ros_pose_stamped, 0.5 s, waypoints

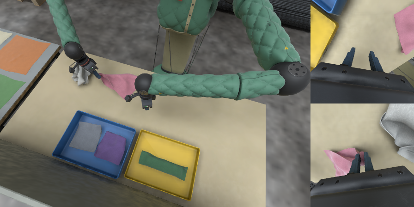R 597 -407 62, 0 31 -95, -32 -90 -29, 13. L 709 -31 137, 0 1 -100, -90 -44 0, 42. Base. Camera 988 84 847, -39 -9 -92, -31 95 4
right_pose: {position: {x: 0.5971, y: -0.4070, z: 0.0623}, orientation: {x: -0.974, y: 0.162, z: 0.025, w: 0.154}}
right_gripper: {position: 0.0129}
left_pose: {position: {x: 0.7089, y: -0.0313, z: 0.1370}, orientation: {x: -0.849, y: 0.529, z: 0.002, w: 0.002}}
left_gripper: {position: 0.0418}
base: {forward: 0.0000, left: 0.0000, turn_left: 0.000}

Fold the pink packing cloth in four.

right_pose: {position: {x: 0.5975, y: -0.4064, z: 0.0639}, orientation: {x: -0.975, y: 0.162, z: 0.020, w: 0.149}}
right_gripper: {position: 0.0066}
left_pose: {position: {x: 0.6801, y: -0.1279, z: 0.0943}, orientation: {x: -0.836, y: 0.549, z: 0.003, w: 0.001}}
base: {forward: -0.0001, left: 0.0000, turn_left: -0.001}
